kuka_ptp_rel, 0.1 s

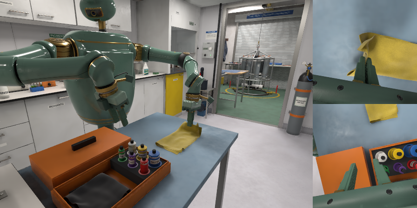R joints 77 62 -76 120 120 -91 -7, 396 -213 154, -1 34 -94, 100 -1 -2, 37. L joints 87 30 -102 86 110 -81 79, 502 137 50, 0 -9 -100, -1 -100 9, 3. Torso joints 389. Base. Camera 853 -594 391, -58 76 -29, 79 61 0

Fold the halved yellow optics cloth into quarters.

R: PTP_REL {A1 -0.02, A2 0.03, A3 0.01, A4 -0.01, A5 0.01, A6 0.02, A7 -0.05}
L: PTP_REL {A1 1.55, A2 -1.59, A3 0.26, A4 0.02, A5 1.70, A6 -1.40, A7 1.88}
L: GRIP(0.0)
